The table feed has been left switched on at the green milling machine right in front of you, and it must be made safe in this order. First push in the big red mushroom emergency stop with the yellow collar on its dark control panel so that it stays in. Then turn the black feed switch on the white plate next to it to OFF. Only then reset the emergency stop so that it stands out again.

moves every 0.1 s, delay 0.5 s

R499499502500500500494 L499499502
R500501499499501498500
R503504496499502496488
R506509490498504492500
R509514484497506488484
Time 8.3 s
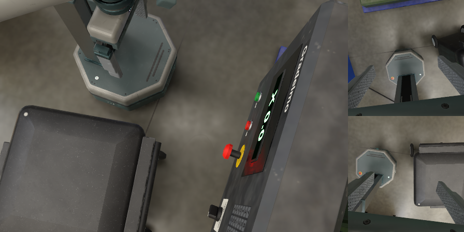C577 R477668326500600500465500406128e395619314 L544685384500600500465500406128e552633467

R512519479496508484500
R514522475496510482485
R516523473497510480500
R517523472497510480485
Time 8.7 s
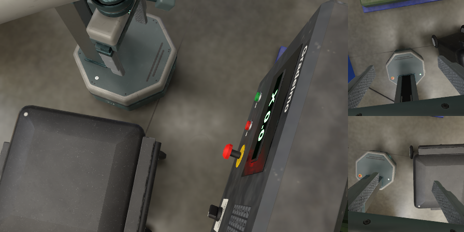C577 R479670325504600499463501407110e394622312 L544685384500600500465500406128e552633467

R517522473498510479500
R516522473499510479484e486566473
R514519476499509480500
R512516480499507484500e495562479
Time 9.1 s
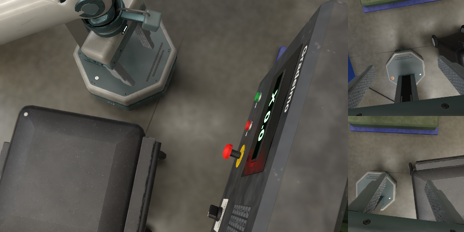C577 R483676317521598494455505411079e388630307 L544685384500600500465500406128e552633467

R511513484499505486500e494546489
R511513485500505487485e483527501
R511513484501505486500e474510512
R510514482501506485484
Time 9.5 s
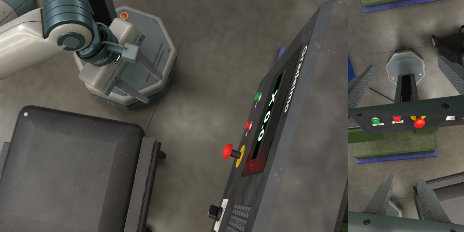C577 R489685307544589489447516417048e382651298 L544685384500600500465500406128e552633468

R510516478502506483500
R512519475502506480483
R513521473503506479500
R514521473504506478500
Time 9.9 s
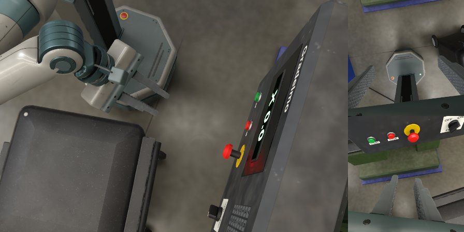C577 R494691299560578485445527421033e376669295 L544685384500600500465500406128e552633468

R514520473505505478500
R514519473505504478500
R512518474505503479500
R510517476505503480500
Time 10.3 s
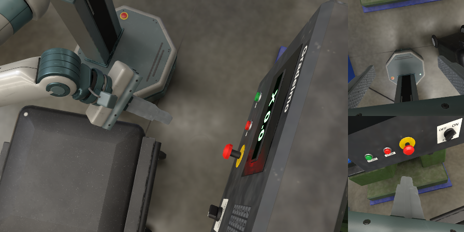C577 R498697292573566483447540425000e367670300 L544684384500600500465500406128e552633468

R508514481504502483500
R506511486503501487500
R504506492502501492500
hold
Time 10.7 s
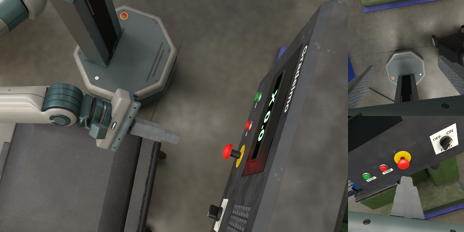C577 R504705280589542481457559432000e360674304 L544685384500600500465500406128e552633468

hold
hold
hold
hold
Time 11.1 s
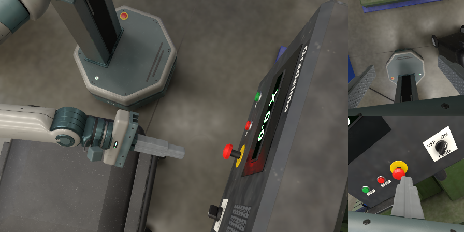C577 R506709274594528482467569435000e359681303 L544685384500600500465500406128e552633468

hold
R499499502
R499498503
hold
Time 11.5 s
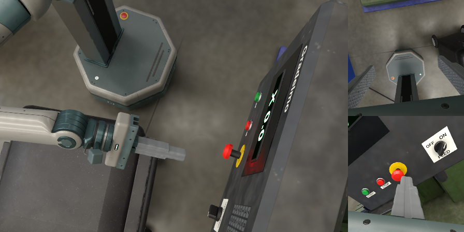C577 R507710274595526481468570436000e359684303 L544685384500600500465500406128e552633468

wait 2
R500499502
R505502505
R512506508
R523512513
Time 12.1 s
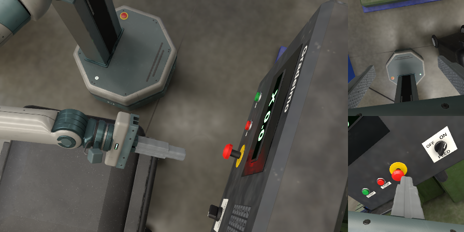C577 R506709274595526481468570436000e359684303 L544685384500600500465500406128e552633468

R531516516
R539518517
R542517515
R539511509
R532505502
